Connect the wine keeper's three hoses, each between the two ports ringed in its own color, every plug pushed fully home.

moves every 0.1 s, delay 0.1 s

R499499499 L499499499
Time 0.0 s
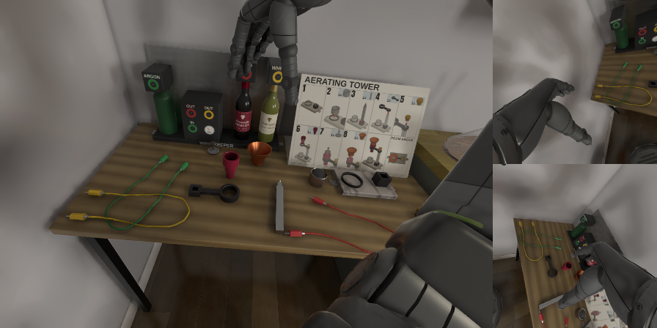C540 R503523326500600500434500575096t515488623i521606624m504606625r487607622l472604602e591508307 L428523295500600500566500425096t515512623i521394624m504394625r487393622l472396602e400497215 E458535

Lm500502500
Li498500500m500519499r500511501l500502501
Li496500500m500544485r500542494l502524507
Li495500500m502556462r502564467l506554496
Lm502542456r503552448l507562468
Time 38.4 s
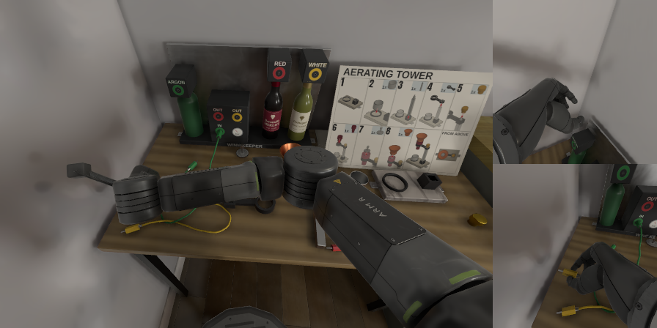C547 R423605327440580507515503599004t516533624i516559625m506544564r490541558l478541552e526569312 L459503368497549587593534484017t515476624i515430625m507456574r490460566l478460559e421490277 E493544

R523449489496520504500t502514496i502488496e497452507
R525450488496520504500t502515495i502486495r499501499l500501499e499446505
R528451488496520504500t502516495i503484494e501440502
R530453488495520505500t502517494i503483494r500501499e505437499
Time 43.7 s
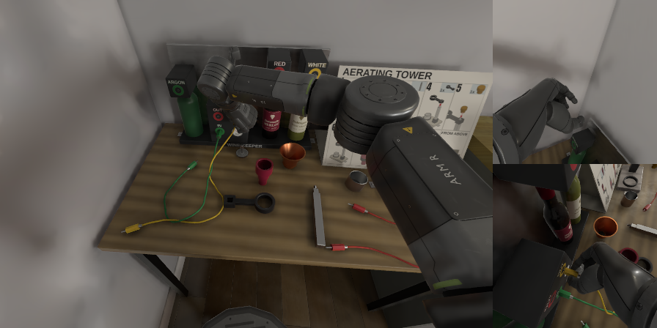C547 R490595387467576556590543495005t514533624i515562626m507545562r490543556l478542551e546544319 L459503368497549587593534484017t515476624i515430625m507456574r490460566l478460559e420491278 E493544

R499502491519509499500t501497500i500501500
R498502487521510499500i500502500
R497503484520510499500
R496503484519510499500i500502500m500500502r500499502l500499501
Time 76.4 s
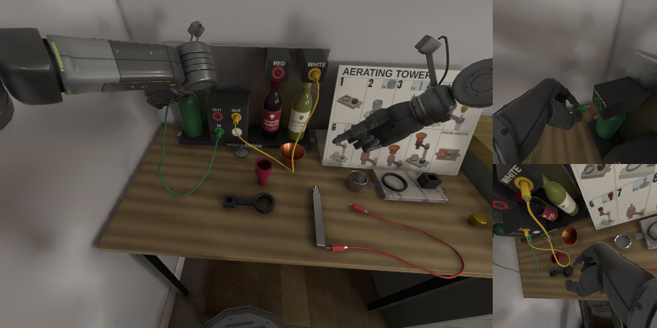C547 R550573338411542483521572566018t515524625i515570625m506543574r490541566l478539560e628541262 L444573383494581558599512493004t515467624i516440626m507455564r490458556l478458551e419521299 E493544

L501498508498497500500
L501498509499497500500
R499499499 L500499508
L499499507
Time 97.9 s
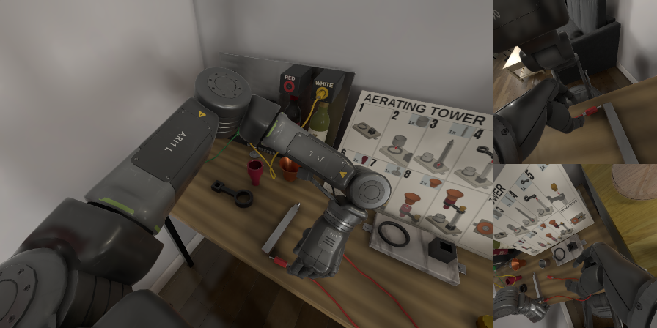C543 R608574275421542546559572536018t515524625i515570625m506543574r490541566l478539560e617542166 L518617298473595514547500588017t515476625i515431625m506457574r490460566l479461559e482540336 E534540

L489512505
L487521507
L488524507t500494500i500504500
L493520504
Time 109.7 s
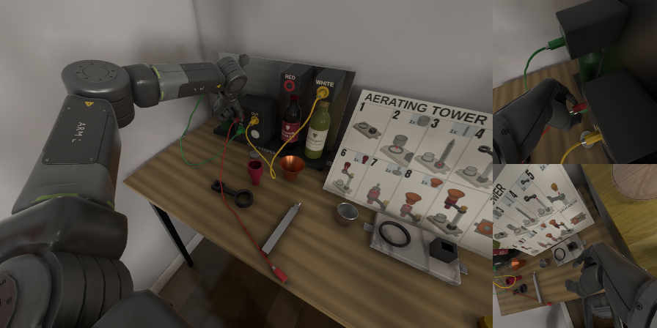C543 R608573275421542546559572536018t515524625i515570625m506543574r490541566l478539560e617542166 L484596417544586527581475448009t514469624i515435625m507455563r490457556l478458551e424536337 E534540

L493504487518495488500t501502500i500501500m500501505r500502503l501502502
L495502491518495488500t501496500i500503500m500501511r500503510l501503508
L496503494518494488500i500503501e482509493
L498502495517494488500
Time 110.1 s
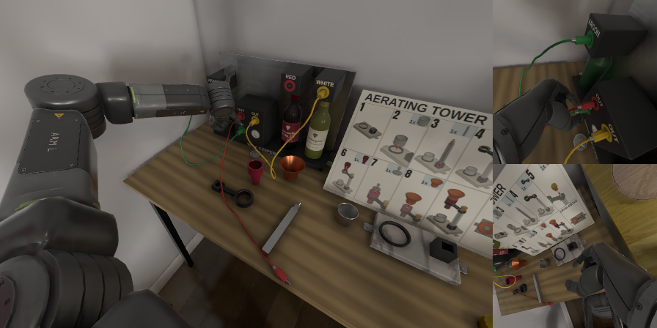C543 R608573275421542546559572536018t515524625i515570625m506543574r490541566l478539560e617542166 L482597413554569549581474447007t515469624i515435625m507457570r490459562l479461556e413541334 E534540

L499502496517494488500t500497500i500504500r500500502
L499501498514495491500t500497501i501506500
L500500500509497495500i501506500
Lt500496500i501505500
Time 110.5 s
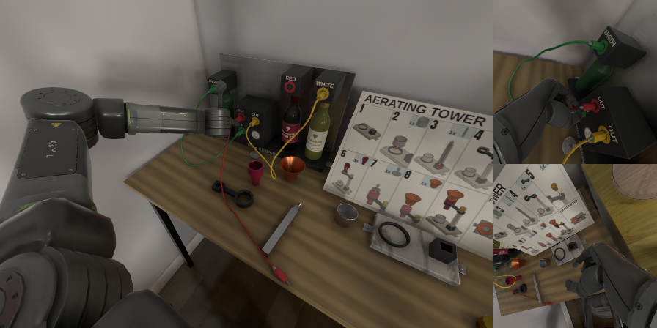C543 R608574275421542546559572536018t515524625i515570625m506543574r490541566l478539560e617542166 L482598413558550565581474448001t515464625i516440626m507456574r490460566l479461559e411545333 E534540

Lt500494500i501506500
Lt500494500i500501500
Lt500497499i500505499
Lt501488496i502513496m500500498r500500499l500499499
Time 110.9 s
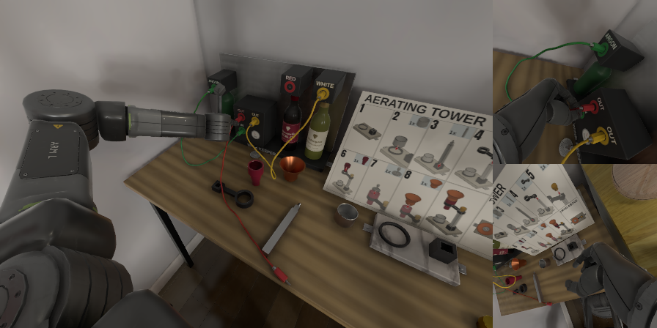C543 R608574275421542546559572536018t515524625i515570625m506543574r490541566l478539560e617542166 L482598413558548566581474448000t515461625i516442627m507456574r490460566l479461559e411545333 E534540

Lt502482493i504521493m500500497r500500497l501500497
Lt502478491i504523490m500500497
Lt502477490i502524489m500500497r500500497l501500497
Lm500500497r500500497l501500497
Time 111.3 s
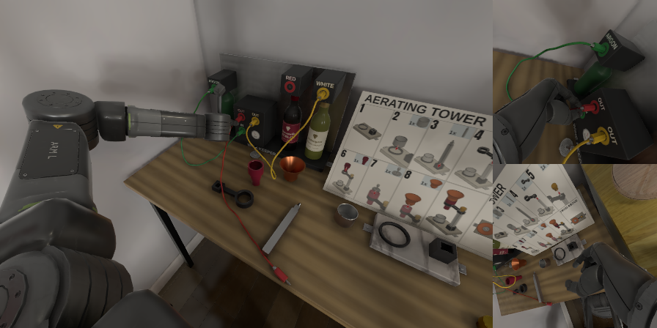C543 R608574275422542546559572536018t515524625i515570625m506543574r490541566l478539560e617542166 L481598413558548566581474448000t516460625i520445627m507456571r490460563l479461557e411545333 E534540

Lt501484494i500518493m500500497
Lt502483493i501519492m500500497r500500497l500500498
Lt503479492i503522491m500500497r500499497l500499498
L500498501m500500497
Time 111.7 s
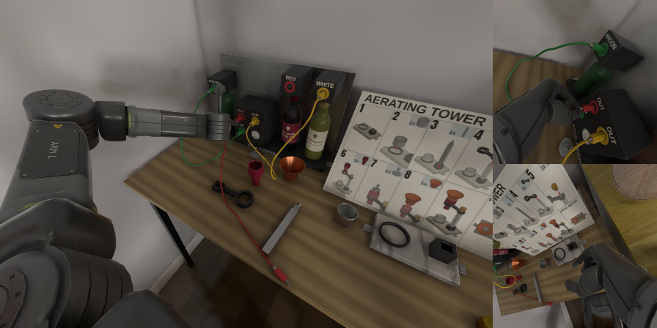C543 R608574275421542546559572536018t515524625i515570625m506543574r490541566l478539560e617542166 L482598413558548566581474448000t514460625i516445626m507456567r490460559l479461553e411545333 E534540

L501497502m500500497r500499498l500499498
L502496504t503477491i504523490m500500497r500499498
L504496505m500499498l500499499
L506497507
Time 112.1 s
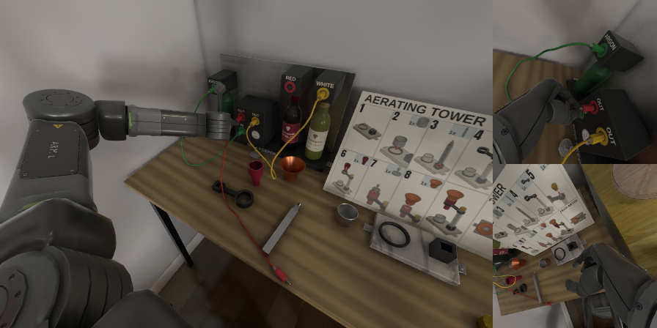C542 R608574275422542546559572536018t515524625i515570625m506543574r490541566l478539560e617542166 L482597414557548566581474448000t514460625i517445626m507456563r490458557l479460551e412544334 E534540

L508498509i504524489r500499499l500499499
L509499510
L509499510
L508499509
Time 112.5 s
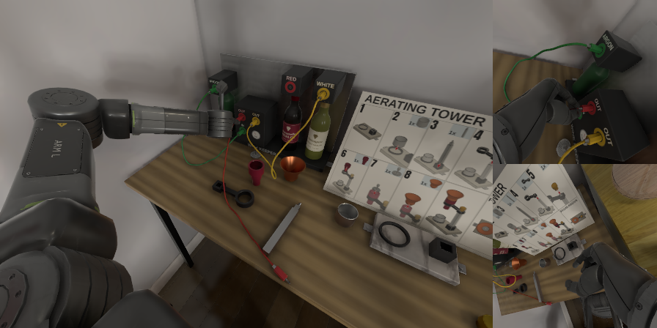C542 R608574275422542546559572536018t515524625i515570625m506543574r490541566l478539560e618542167 L483597416557549566582474448000t513459625i516444626m507455563r490458556l478459551e414544335 E534540

L508498509
L508498509
hold
hold
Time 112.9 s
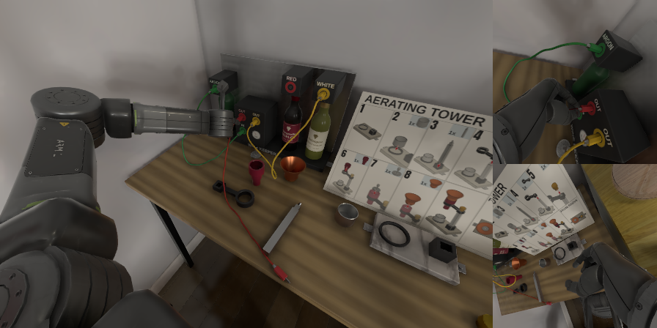C542 R609574276422542546559572536018t515524625i515570625m506543574r490541566l478539560e618542167 L483597416557549566582474449000t511459624i516445626m507455563r490458556l478459551e415544336 E534540

hold
L506498505
L505498502t506478491i504524490r499499500
L504498501t506487495i503515494m500500502r500500502l500501501
L503498500t504504499i500498499m500501507r500501504l500501503
Lt503516500i498488499r500501506l501503506
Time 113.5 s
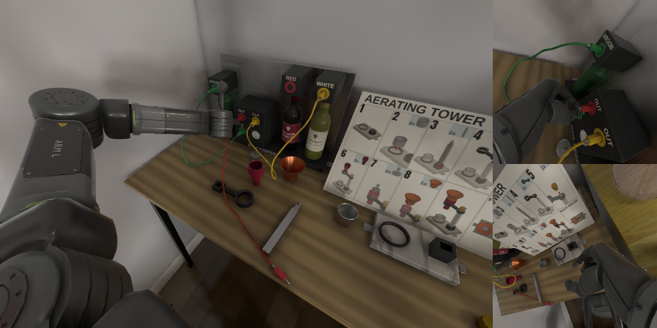C543 R609574275422542546559572536018t515524625i515570625m506543574r490541566l478539560e618542166 L483597415557549566582474449000t512459624i517444626m507455564r490457557l478459551e413545334 E534540

L503497500t503518500i498486499m499502508r500501504l501502507
L501497499t502515501i499487499
L498498497t501506500i500494499r500500502
L496495495t500501500i500499500m500499502r500500502
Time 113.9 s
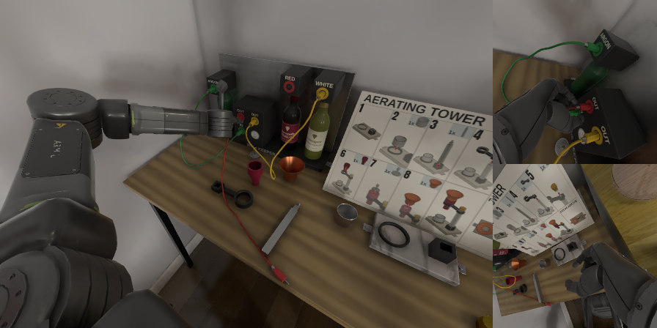C543 R608574275421542546559572536018t515524625i515570625m506543574r490541566l478539560e617542166 L483596415558548566581474448017t515476624i515430625m506457573r490459562l479462558e412544334 E534540

L496491493l500499501
L495484491r500500502
L495480490i500502500
L496481490r500501501
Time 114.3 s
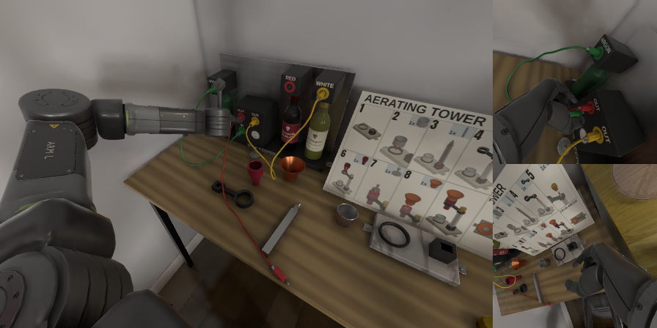C543 R608574275421542546559572536018t515524625i515570625m506543574r490541566l478539560e617542166 L481593412558548566581474448018t515476624i515429625m506457574r490459565l478461559e409544332 E534540

L497485492r500501501
hold
L500496498
hold
